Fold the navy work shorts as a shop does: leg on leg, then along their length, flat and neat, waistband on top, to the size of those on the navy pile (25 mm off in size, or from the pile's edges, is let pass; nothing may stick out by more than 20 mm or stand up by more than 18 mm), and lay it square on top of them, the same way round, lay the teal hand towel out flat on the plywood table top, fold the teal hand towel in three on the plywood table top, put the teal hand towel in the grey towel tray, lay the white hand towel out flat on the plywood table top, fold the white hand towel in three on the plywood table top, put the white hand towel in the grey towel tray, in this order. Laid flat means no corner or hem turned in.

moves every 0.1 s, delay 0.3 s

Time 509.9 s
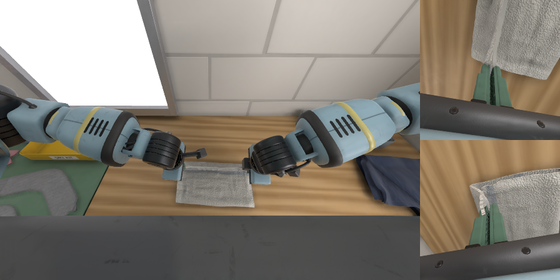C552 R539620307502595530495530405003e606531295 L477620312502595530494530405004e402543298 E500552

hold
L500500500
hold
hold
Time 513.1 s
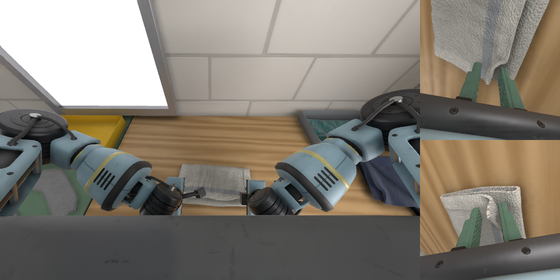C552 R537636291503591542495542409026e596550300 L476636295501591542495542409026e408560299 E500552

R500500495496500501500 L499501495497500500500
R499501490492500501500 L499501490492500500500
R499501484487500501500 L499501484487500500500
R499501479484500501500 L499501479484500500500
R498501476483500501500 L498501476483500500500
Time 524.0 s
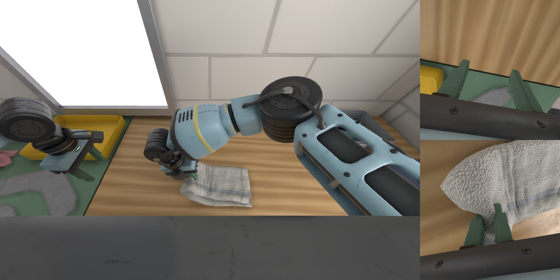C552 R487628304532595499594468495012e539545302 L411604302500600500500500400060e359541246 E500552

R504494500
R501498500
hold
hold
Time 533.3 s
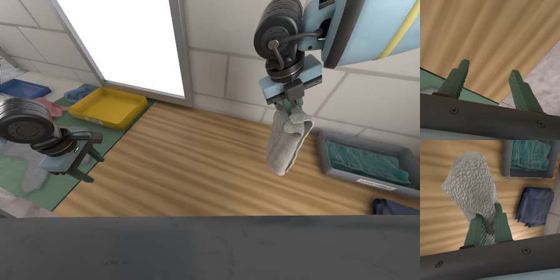C552 R560566325554584501584446501012e597502289 L410604300500600500502500400060e359541243 E499552

E368482
E376483
E399486
E435491
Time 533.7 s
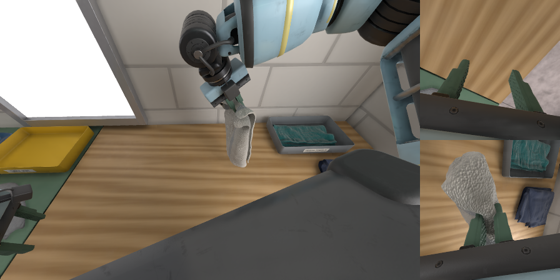C548 R517567340549584523577446535012e566503322 L390606256500600500542500409060e367542183 E475549

hold
hold
hold
hold
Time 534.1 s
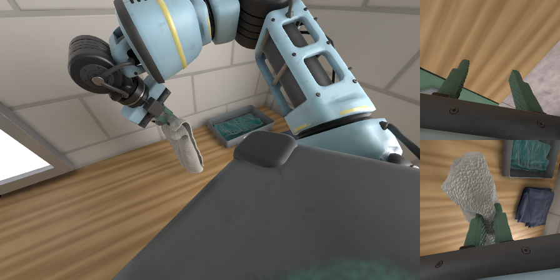C545 R474568336536584540558446562012e526504338 L389607210500600500574500432060e395543134 E453545

hold
hold
hold
hold
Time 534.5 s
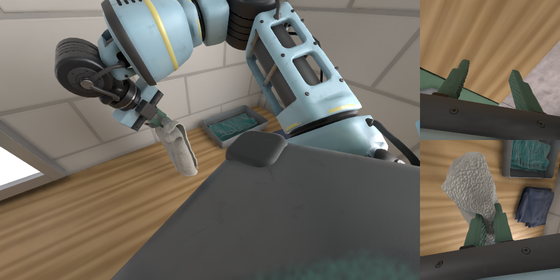C545 R469568335534584541555446564012e521504339 L390607205500600500577500436060e399543130 E450545

hold
hold
hold
hold
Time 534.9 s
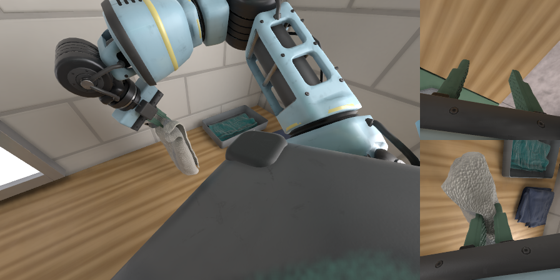C545 R469568335534584541555446564012e521504339 L390607205500600500577500436060e399543129 E450545

hold
hold
hold
hold
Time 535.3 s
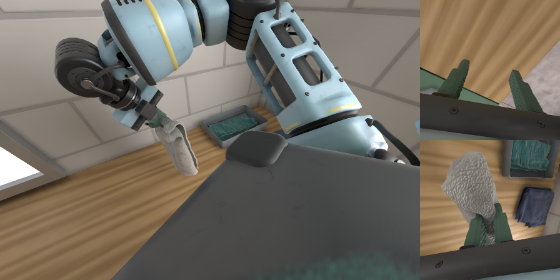C545 R469568335534584541555446564012e521504339 L390607205500600500577500436060e399543129 E450545

hold
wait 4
R506498507500500499500
R512496515500502499500
R519495523500503499500
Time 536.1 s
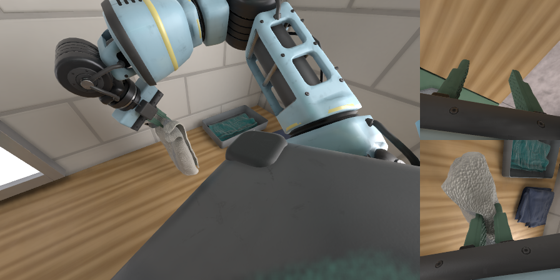C545 R469568335534584541555446564012e521504339 L390607205500600500577500436060e399543129 E450545

R523494527500503498500
R525494529500503497500e525501508
R525494530501504497500e525501507
R525494530501504497500e525503507
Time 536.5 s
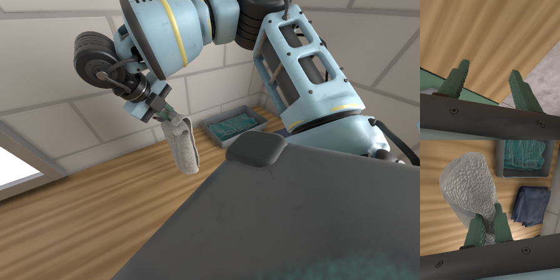C545 R475566342537584540556446562012e527505341 L390607205500600500577500436060e400543129 E450545

R526495530500504497500e524504506
R526495530500504498500
R526495530501504498500
R526496530501504497500
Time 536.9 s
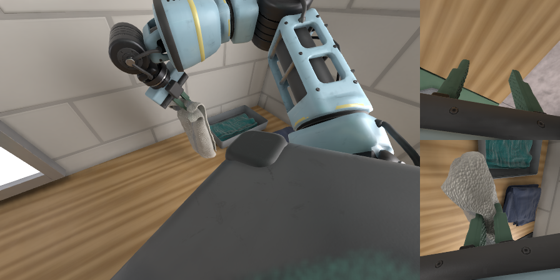C545 R486564355542582538558443559012e537506345 L390607205500600500577500436060e399543130 E450545

R525497529501504497500
R525497529501505497500e518504502
R526498530501505498500e517503501
R526498530501504498500
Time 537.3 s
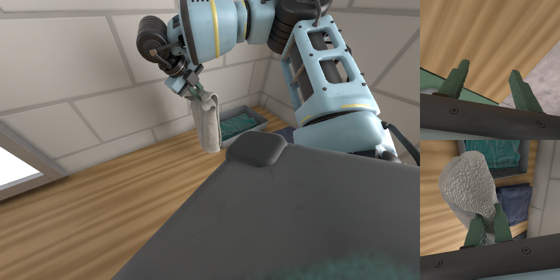C545 R497562368547581535559442555012e548508347 L390606205500600500577500436060e400543129 E450545

R526499530501504498500
R525500530502503498500
R525500531503502498500
R525500531503502498500
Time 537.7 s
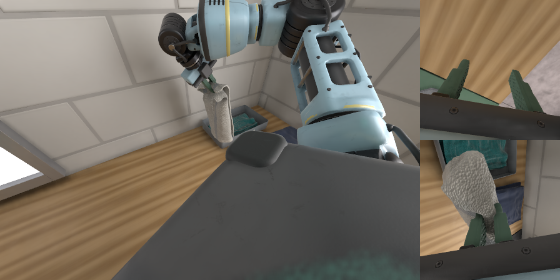C545 R508561381551579532561440551012e555511348 L390606205500600500577500436060e400543129 E450545

R524501530503502498500
R524501530503502499500e511512503
R526502531503502499500
R526502531503502498500
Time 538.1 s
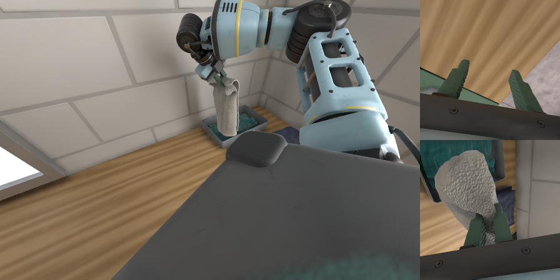C545 R519561394554577533561437547012e562514349 L390606205500600500577500436060e400543129 E450545

R526502530504502498500
R527502528e511513502
R528502527503501499500
R529503526503502499500
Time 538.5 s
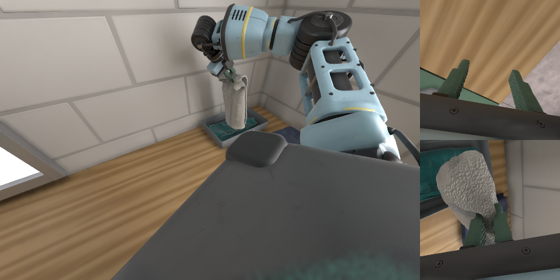C545 R530562407557575534561434543012e566519350 L390606205500600500577500436060e399543129 E450545

R529504525503501498500
R529505524
R530506524502501499500e508513501
R531508524502501499500e506513502
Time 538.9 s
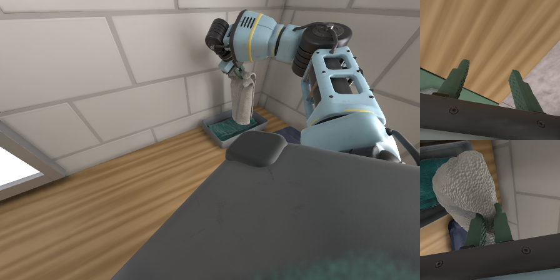C545 R542563419558573535561432540012e570523350 L390607205500600500577500436060e399543129 E450545

R530509523502501498500e504507500
R524506517e503504500
R516504511
R508502506
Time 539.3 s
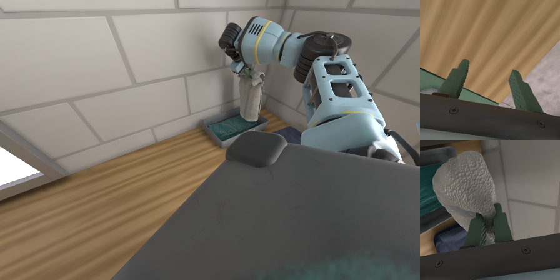C545 R555566429560572536561430538012e573528351 L390607205500600500577500436060e399543129 E450545

hold
R500500500
hold
R500500500501501500500
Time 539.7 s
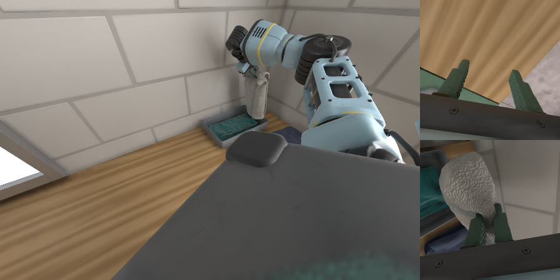C545 R561568434560571537560430538012e574529351 L390606205500600500577500436060e400543129 E450545

hold
hold
hold
hold
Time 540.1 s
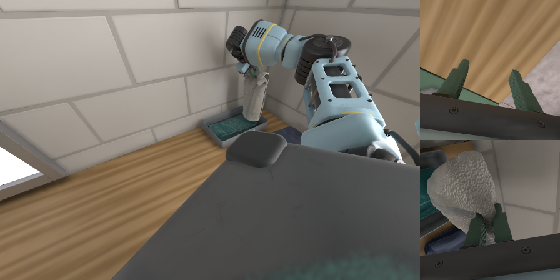C545 R561568434560571537560429537012e574529351 L390606205500600500577500436060e400543129 E450545

hold
hold
hold
hold
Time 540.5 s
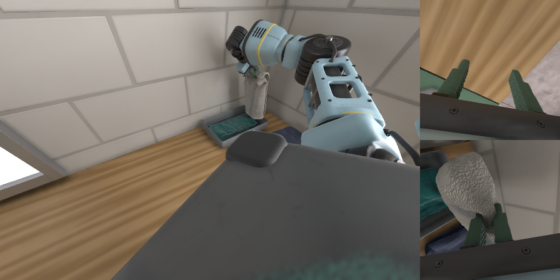C545 R561568434560571537560429537012e574529351 L390606205500600500577500436060e400543129 E450545

hold
hold
hold
hold
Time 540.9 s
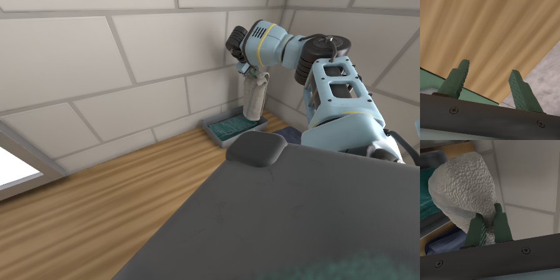C545 R561568434560571537560429537012e574529351 L390606205500600500577500436060e400543129 E450545

hold
hold
hold
hold
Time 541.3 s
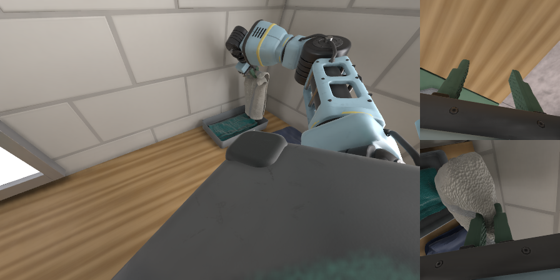C545 R561568434560571537560429537012e574529351 L390606205500600500577500436060e400543129 E450545

hold
hold
hold
hold
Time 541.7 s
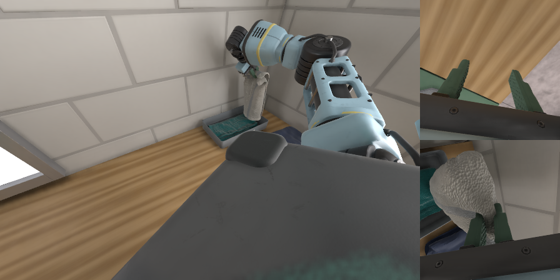C545 R561568434560571537560429537012e574529351 L390606205500600500577500436060e400543129 E450545

hold
hold
hold
hold
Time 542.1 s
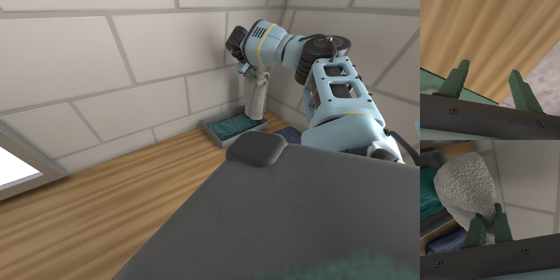C545 R561568434560571537560429537012e574529351 L390606205500600500577500436060e400543129 E450545

hold
hold
hold
hold
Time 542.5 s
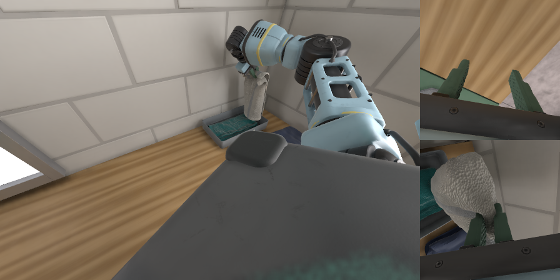C545 R561568434560571537560429537012e574529351 L390606205500600500577500436060e400543129 E450545

hold
hold
hold
hold
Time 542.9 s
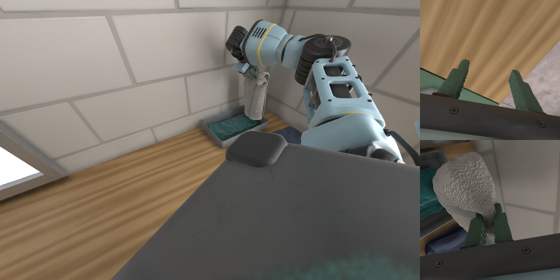C545 R561568434560571537560429537012e574529351 L390606205500600500577500436060e400543129 E450545

hold
hold
hold
hold
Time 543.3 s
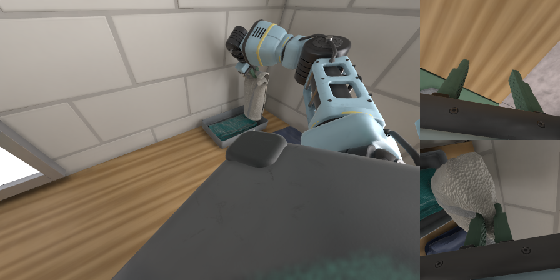C545 R561568434560571537560429537012e574529351 L390606205500600500577500436060e400543129 E450545

hold
hold
hold
hold
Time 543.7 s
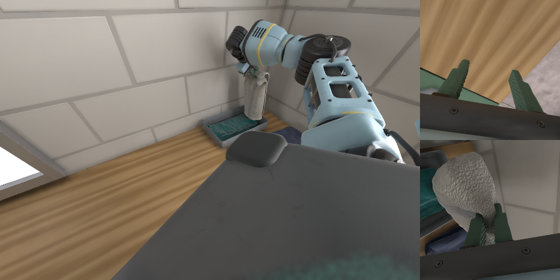C545 R561568434560571537560429537012e574529351 L390606205500600500577500436060e400543129 E450545

hold
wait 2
R496501497
R492502495501501499500
R491504494
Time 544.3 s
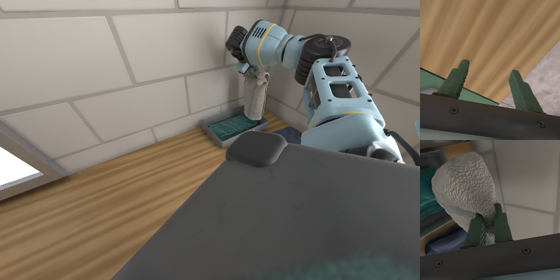C545 R561568434560571537560429537012e574529351 L390606205500600500577500436060e400543129 E450545

R491507494501501500500
R495511497501501500500
R500513500501501499500
R505510503502500498500
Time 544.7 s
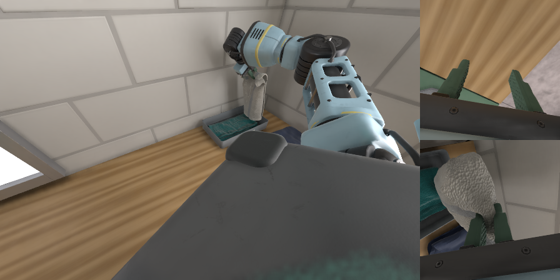C545 R559569432561570537560429536012e574529351 L390606205500600500577500436060e400543129 E450545

R509505505502500497500
R512501507502500497500
R514500509502500497500
R515499509502500497500e504505500
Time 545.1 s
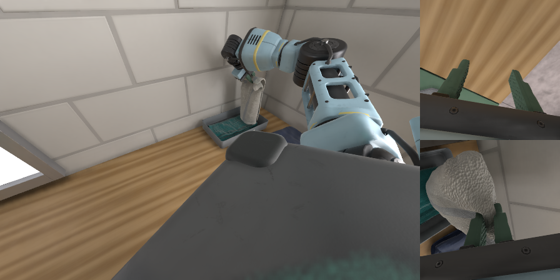C545 R558574432562569538560428535012e574531351 L390606205500600500577500436060e400543129 E450545

R514498508502501497500e503505500
R510498506
R506498504502500498500
R503498502
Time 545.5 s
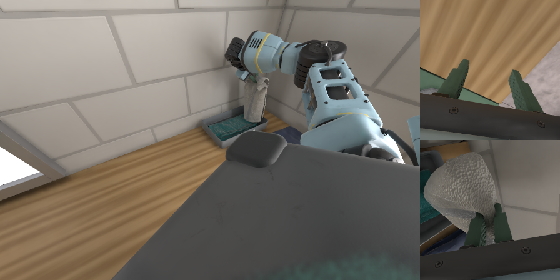C545 R564574435564566539557425534012e575532351 L390606205500600500577500436060e400543129 E450545

hold
hold
R500500500
hold
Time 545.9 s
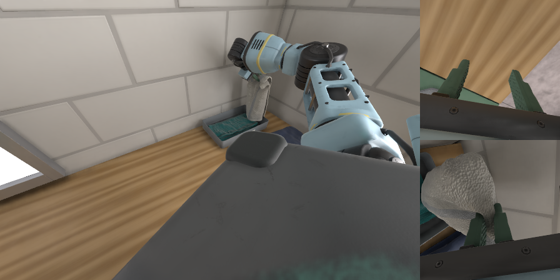C545 R567573437566564540555423532012e575533351 L390606205500600500577500436060e400543129 E450545

hold
hold
hold
hold
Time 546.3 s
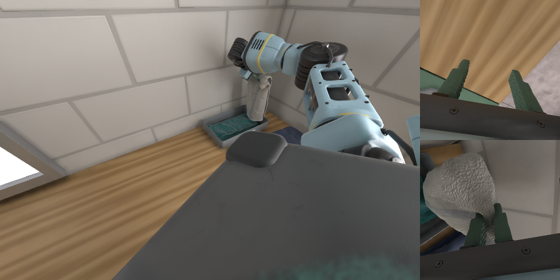C545 R567573437566564540555423532012e575533351 L390606205500600500577500436060e400543129 E450545

hold
hold
hold
hold
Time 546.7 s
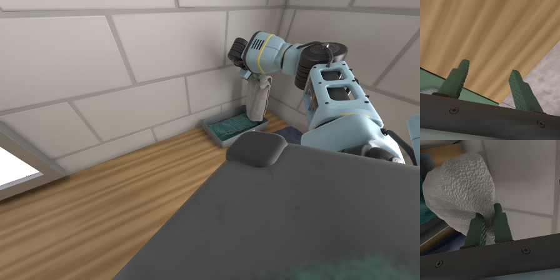C545 R567573437566564540555423532012e575533351 L390606205500600500577500436060e400543129 E450545

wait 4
R497503498500500500500
R494507496
R491511495499500500500
R489513494
R488515493499500502500
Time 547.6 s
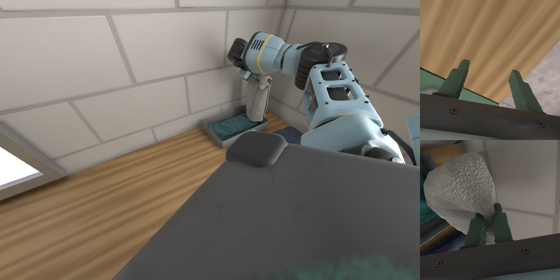C545 R566574436566564540555423532012e575533351 L390606205500600500577500436060e400543129 E450545

R488516493498500503500
R487516493497500504500
R487516493497500505500
R487516492497500505500
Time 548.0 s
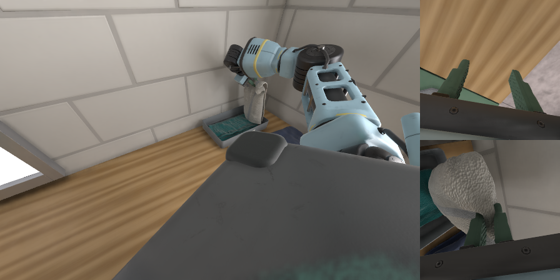C545 R562579434565565539556424534012e574534351 L390606205500600500577500436060e400543129 E450545

R488516492497500505500
R487516493497500505500
R487516493497500505500
R487516493497500506500
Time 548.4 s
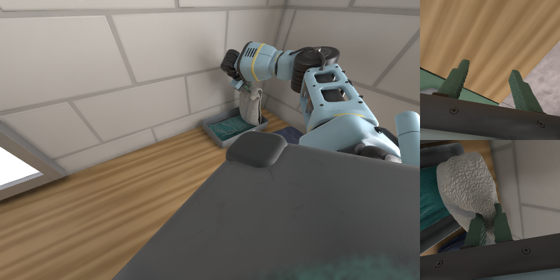C545 R556587430560572536561430537012e573535352 L390606205500600500577500436060e400543129 E450545

R488516493497500506500
R488516493496500506500
R487516493496500506500
R490512494497500505500
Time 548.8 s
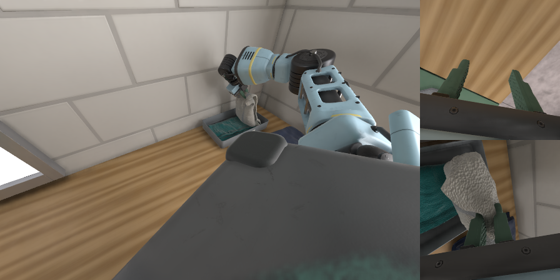C545 R551594427554578533566437540012e572537352 L390606205500600500577500436060e400543129 E450545

R493509496498500503500
R497504498499500502500
hold
hold
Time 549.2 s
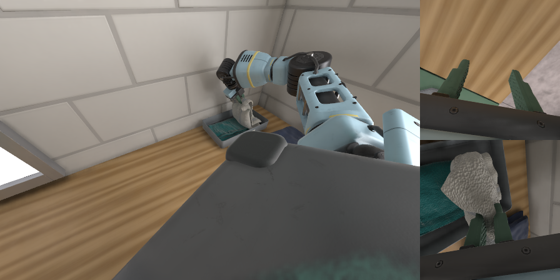C545 R546600425548582529570443543012e571538353 L390606205500600500577500436060e400543129 E450545

hold
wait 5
R496504498499500502500
R492508496497500504500
R488513494496500506500
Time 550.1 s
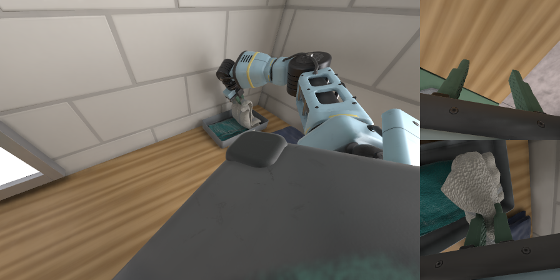C545 R546601424548583529571444543012e571538353 L390606205500600500577500436060e400543129 E450545

R485516492496500508500
R485517492496500509500
R485518492495499509500
R485518491494499510500
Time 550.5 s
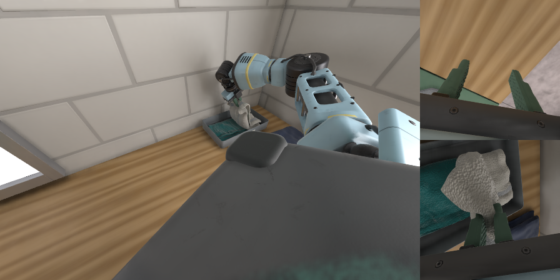C545 R542605422543587526574450545012e570539353 L390606205500600500577500436060e400543129 E450545

R484518491494500510500
R485517492493500511500
R484517492493500511500
R485518491494500511500
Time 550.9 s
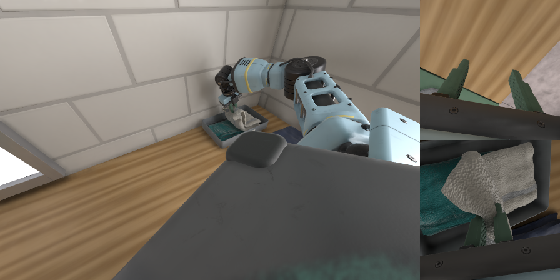C545 R536612419532593520579462548012e570541353 L390606205500600500577500436060e400543129 E450545

R484518491494500511500
R485518492494500511500
R484517492494500510500
R485516491495500508500
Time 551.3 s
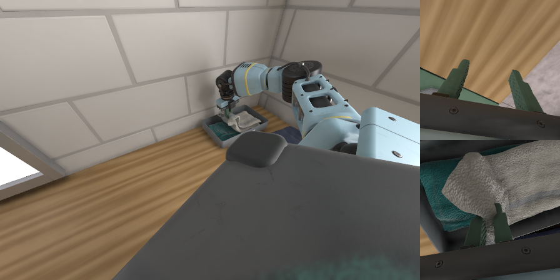C545 R529620415516598510584481551012e570544354 L390606205500600500577500436060e400543129 E450545

R485516491496500506500e493503501
R486516493
R488516494
R492516495
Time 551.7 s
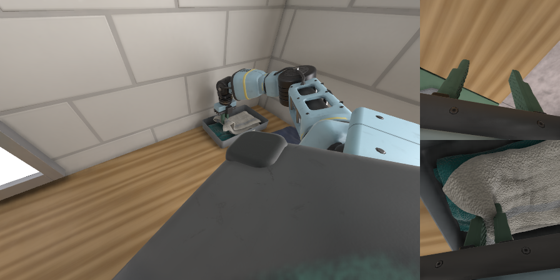C545 R522628411503600502585496552011e568547354 L390606205500600500577500436060e400543129 E450545

R495510497501500500500
R498505499
hold
hold
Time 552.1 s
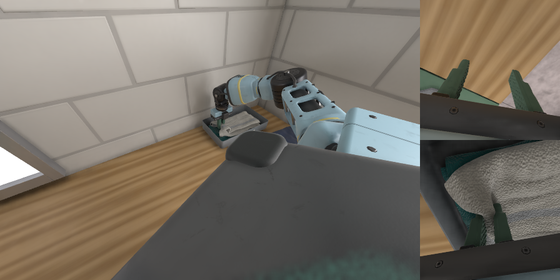C545 R518635409502600501585498552011e564549355 L390607205500600500577500436060e400543129 E450545

hold
R499500499500500500505
R498500498500500500510
R496500498500500500507
R495499498500500500510
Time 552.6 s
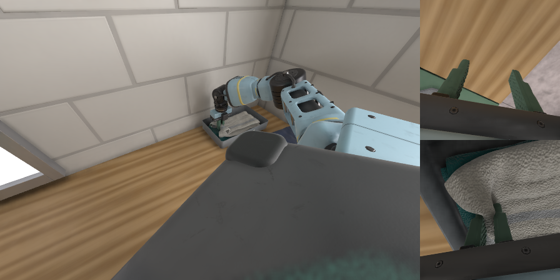C545 R518636409503600502585497552011e564550355 L390607205500600500577500436060e400543129 E450545

R495499497
R495499497500500500520
R496500497
R496500497500500500506
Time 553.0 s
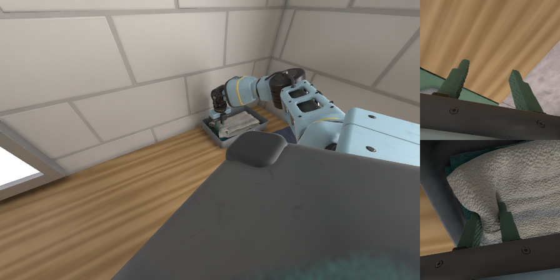C545 R516635408503600502585497552031e563550355 L390607205500600500577500436060e400543129 E450545

R496500498
R497500498
hold
R500500500
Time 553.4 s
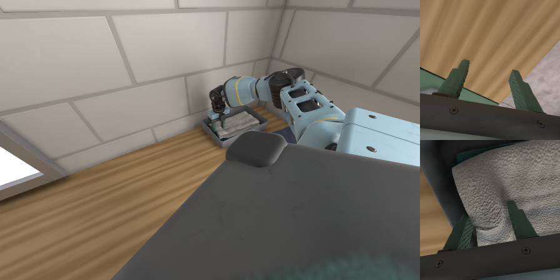C545 R514635407503600502586497552050e563549355 L390607205500600500577500436060e400543129 E450545

hold
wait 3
R499494499
R497487498500500499504
R496480497500501499500
